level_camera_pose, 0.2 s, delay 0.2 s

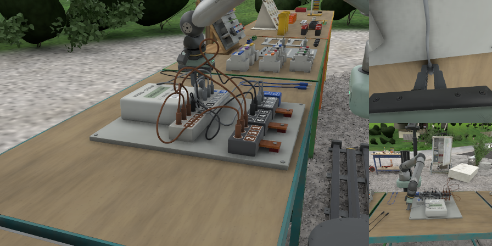R 43 349 1247, 9 97 21, -92 0 39, 12. Base. Camera 1170, 0 35 94, 100 1 0
R511587562509597521408500539012 B500500500

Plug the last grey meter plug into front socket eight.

R511583562509597521408500539000
